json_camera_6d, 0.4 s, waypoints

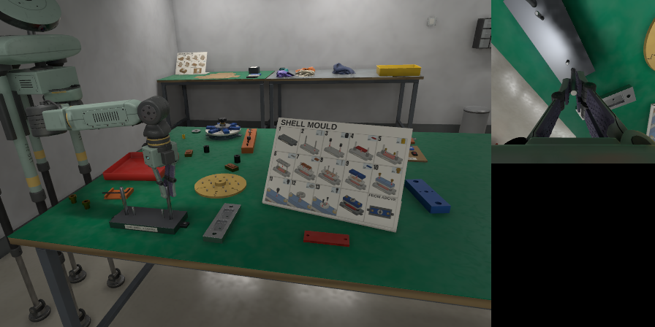R -236 83 968, 5 93 38, 69 -30 65, 9. Base. Camera 552, -5 -92 -38
{"arm": {"position": [-0.236, 0.083, 0.968], "rotation": [-0.718, -0.229, 0.657, 0.694, -0.303, 0.653], "gripper": 0.009}, "base": [0.000, 0.000, 0.000]}

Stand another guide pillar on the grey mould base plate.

{"arm": {"position": [-0.236, 0.092, 0.972], "rotation": [-0.724, -0.225, 0.652, 0.688, -0.306, 0.658], "gripper": 0.000}, "base": [0.000, -0.001, -0.001]}
